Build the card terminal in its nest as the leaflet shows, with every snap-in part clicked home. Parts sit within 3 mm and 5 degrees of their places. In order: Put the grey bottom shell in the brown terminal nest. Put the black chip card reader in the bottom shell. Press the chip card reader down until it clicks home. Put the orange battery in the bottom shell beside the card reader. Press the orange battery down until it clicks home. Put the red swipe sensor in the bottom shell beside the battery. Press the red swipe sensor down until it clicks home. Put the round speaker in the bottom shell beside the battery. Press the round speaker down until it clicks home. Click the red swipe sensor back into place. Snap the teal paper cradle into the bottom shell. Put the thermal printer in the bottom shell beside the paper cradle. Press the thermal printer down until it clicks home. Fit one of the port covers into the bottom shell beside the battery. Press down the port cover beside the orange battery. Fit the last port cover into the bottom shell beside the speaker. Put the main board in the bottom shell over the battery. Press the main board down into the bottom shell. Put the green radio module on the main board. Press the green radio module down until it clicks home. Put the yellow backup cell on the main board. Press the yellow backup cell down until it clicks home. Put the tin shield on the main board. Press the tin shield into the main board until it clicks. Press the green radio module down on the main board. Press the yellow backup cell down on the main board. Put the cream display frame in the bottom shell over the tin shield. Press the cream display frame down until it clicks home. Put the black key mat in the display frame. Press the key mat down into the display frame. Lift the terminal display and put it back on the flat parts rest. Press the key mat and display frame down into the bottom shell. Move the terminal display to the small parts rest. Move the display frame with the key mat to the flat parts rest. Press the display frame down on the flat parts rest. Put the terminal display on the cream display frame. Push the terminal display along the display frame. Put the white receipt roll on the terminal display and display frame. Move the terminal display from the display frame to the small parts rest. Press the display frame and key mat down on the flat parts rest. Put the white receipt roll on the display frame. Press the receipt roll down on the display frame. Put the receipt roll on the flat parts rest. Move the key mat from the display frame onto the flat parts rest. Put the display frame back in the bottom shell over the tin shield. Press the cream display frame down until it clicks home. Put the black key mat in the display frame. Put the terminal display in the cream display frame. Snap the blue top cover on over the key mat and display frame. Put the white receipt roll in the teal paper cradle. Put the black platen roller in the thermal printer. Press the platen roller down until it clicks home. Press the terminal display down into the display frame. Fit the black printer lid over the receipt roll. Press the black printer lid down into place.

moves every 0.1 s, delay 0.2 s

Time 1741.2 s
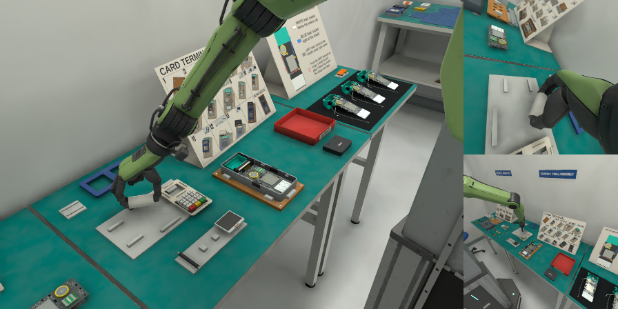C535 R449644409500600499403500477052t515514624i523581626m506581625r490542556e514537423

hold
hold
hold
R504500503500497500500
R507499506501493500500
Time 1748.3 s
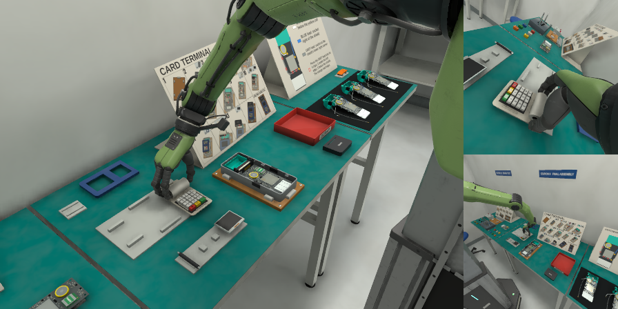C535 R469646426501600500435500424066t515506624i524588626m507587625r490540566e516539427

R501493499e501493500
R501485499e501485500
R501478499e501479500
R501479500e500480500
R500485500e500486500
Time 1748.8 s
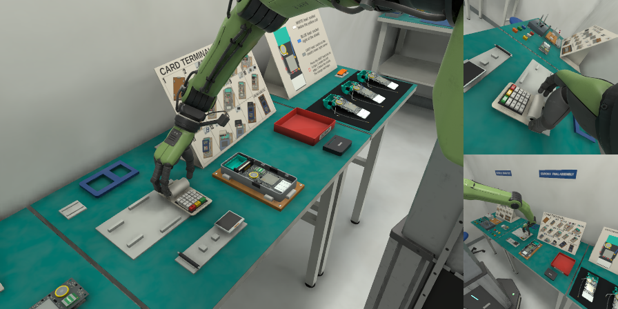C535 R469642426500600500435500424066t515506624i524588626m507587625r490540566e516536427

hold
hold
hold
hold
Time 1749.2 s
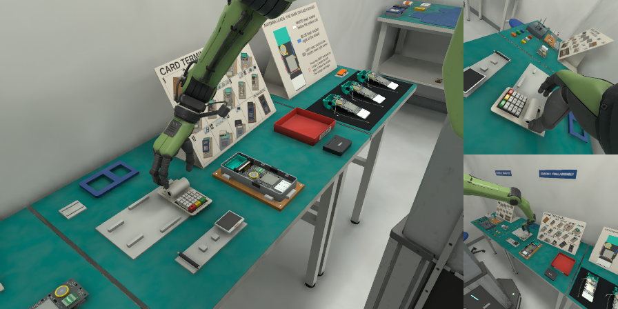C535 R469637426500600500435500424066t515506624i524588626m507587625r490540566e516530427

hold
hold
hold
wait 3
R500499500
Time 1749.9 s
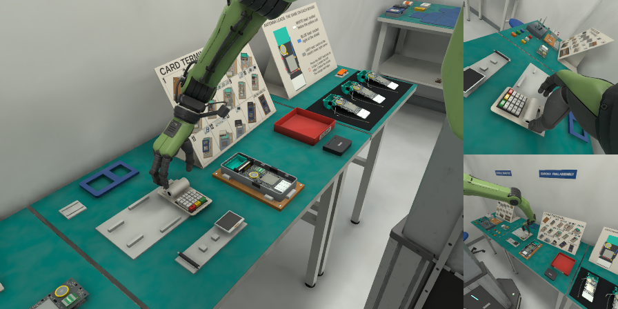C535 R469637426500600500435500424066t515506624i524588626m507587625r490540566e516530427

R500494500e500494500
R500488500e500488500
R501485499e501485500
R501489499
hold
